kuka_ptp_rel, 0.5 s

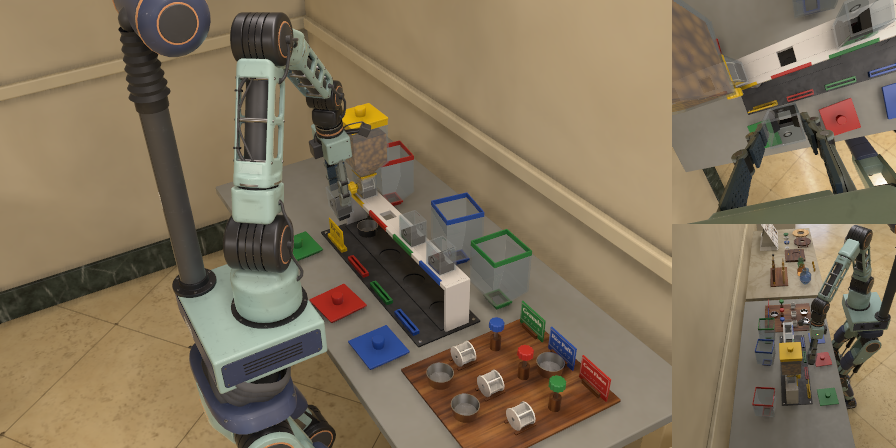R joints -50 19 -4 117 3 35 47, 348 338 990, 11 12 -99, -5 -99 -13, 55. Torso joints 391. Base. Camera -274 -1068 1945, 33 76 -57, 89 -44 -8

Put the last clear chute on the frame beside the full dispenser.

PTP_REL {A1 11.46, A2 4.71, A3 0.45, A4 -9.72, A5 2.61, A6 4.14, A7 -15.39}
GRIP(49.1)
